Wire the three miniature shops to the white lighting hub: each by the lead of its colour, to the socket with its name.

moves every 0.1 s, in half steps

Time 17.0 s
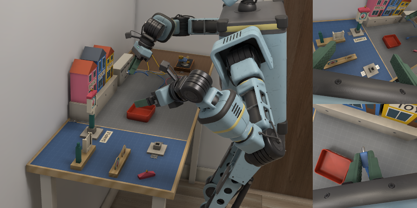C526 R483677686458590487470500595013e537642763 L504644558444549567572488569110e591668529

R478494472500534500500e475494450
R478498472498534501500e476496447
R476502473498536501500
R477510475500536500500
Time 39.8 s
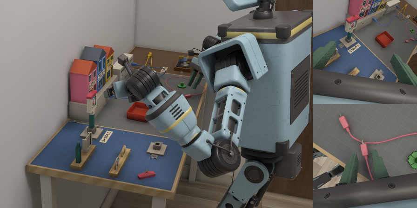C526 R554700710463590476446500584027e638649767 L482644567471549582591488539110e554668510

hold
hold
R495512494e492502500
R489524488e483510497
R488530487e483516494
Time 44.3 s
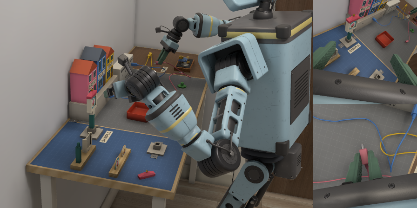C526 R513687749458590487472501596013e614641765 L482644567471549582591488539110e554668510

R452492490500538500500
R452492490500538500500
R452494490500538500500
R449498490500538500500
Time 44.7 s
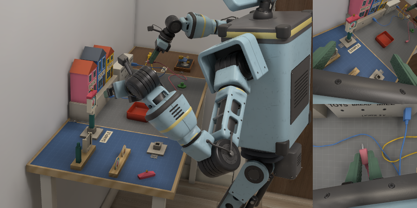C526 R504686747456590498497500600013e604640761 L482644567471549582591488539110e554668510

R441518492500536500500
R434540496500532500500
R438560500500522500500
R447564505501512501500
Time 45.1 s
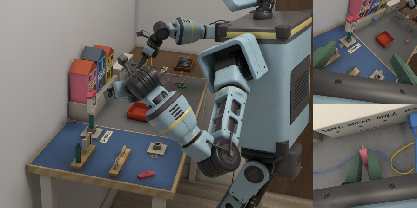C526 R489695746458590509521500598013e591643753 L482644567471549582591488539110e554668510

R466554507
R480536505e481508482
R491518502
hold
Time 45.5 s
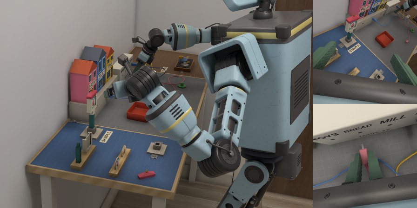C526 R485702747457590510522500598013e586646748 L482644567471549582591488539110e554668510

hold
R501500501
hold
hold
R496500501
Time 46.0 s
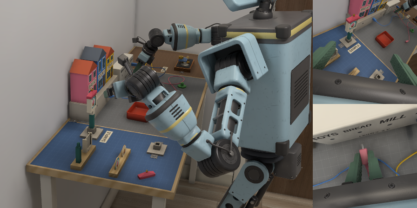C526 R485702747457590509522500598013e586646748 L482644567471549582591488539110e554668510

R491500502
R487500504
R484500506
R480498505
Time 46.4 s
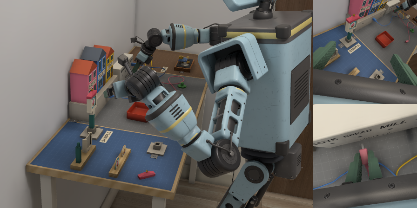C526 R483702748457590509522500598013e583646746 L482644567471549582591488539110e554668510

R479498503
R481500504
R483500505
R479500506
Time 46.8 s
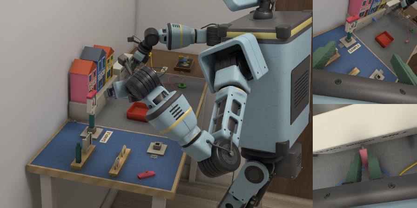C526 R479702749458590509522500598013e579645742 L482644567471549582591488539110e554668510

R467500509501500504500
R464502509503500506500
R463502510
R461502511503500509500
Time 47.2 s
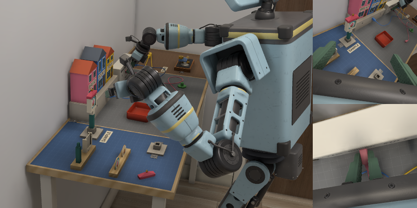C526 R477701749458590509522500598013e575645738 L483644567471549582591489539110e554668510

R466502510503500509500
R479502506501500507500
R493502504501500504500
R494502503
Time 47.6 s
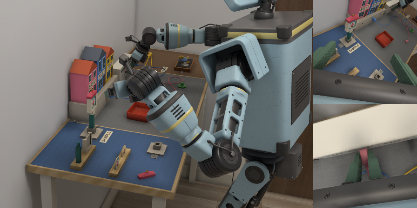C526 R477701749458590509521500598013e577645740 L482644567471549582591488539110e554668510

R493502501
hold
hold
R493502501500500503514
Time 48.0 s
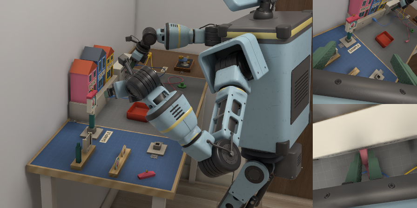C526 R477701749458590509521500598013e577645740 L482644567471549582591488539110e554668510

hold
hold
R499502501500500500500
R503498500
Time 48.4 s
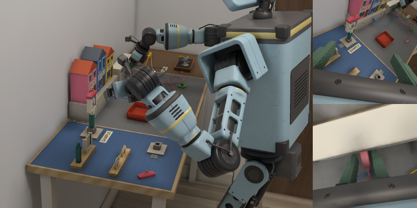C526 R476702749457590509521500598027e577645740 L482644567471549582591488539110e554668510

R509482498
R514464495500498500500
R530444488500494500500
R546434479500486500500e549470553
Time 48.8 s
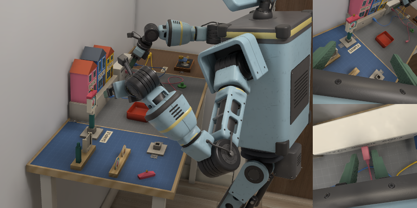C526 R480695748457590508519500598027e581643745 L482644567471549582591488539110e554668510

R562430473500480500500
R574434465499474499500
R582444459499472499500
R587454458500472500500
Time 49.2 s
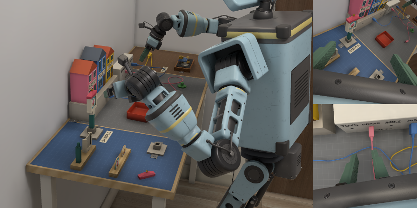C526 R493682742456590502505500600027e595638757 L482644567471549582591488539110e554668510

R592464456500472500500
R595474453499472499500e571488535
R595488453499472499500
R595500453499472499500
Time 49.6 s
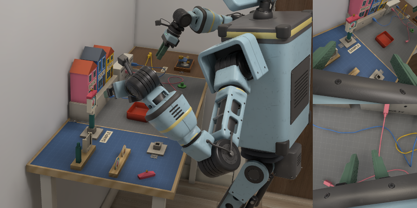C526 R515675732456590492482499598027e611636765 L482644567471549582591488539110e554668510

R588514457499476499500
R574522465499482499500
R551524475499488499500
R532520484
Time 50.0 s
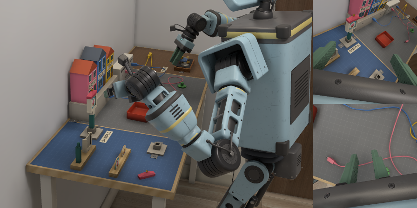C526 R531678724458590486469500595027e622638768 L482644567471549582591488539110e554668510

R514512492
R504504499
hold
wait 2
B500500501
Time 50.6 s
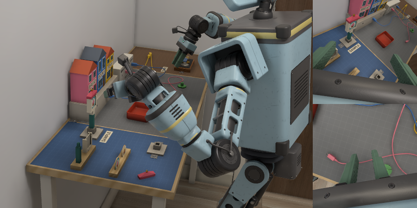C526 R533680724458590486468500595027e624639768 L482644567471549582591488539110e554668510

B501505511
B503513527
B504522544
B505526553
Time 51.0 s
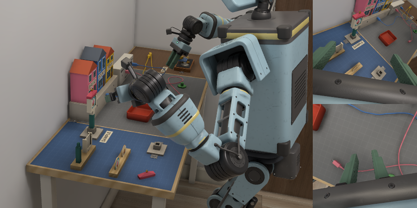C526 R524680715459590482461501592027e611639765 L484644555465549580588489546110e560668503

B505527554
B504522545
B503514529
B501505511
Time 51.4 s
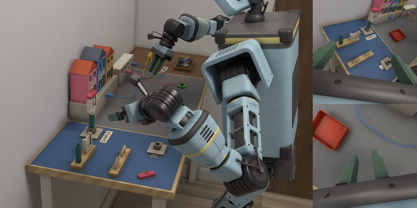C526 R506679694463590478449500586027e586639757 L488644531455549575581488557110e571668491

R503500505
hold
hold
hold
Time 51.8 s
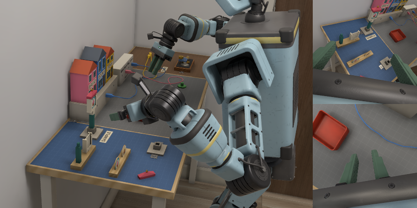C526 R507679695462590477449500586027e586639757 L489644531455549574581488557110e571668491

R517498497500496500500
R540496497500490500500
R559500497500482500500
R571510495500472500500
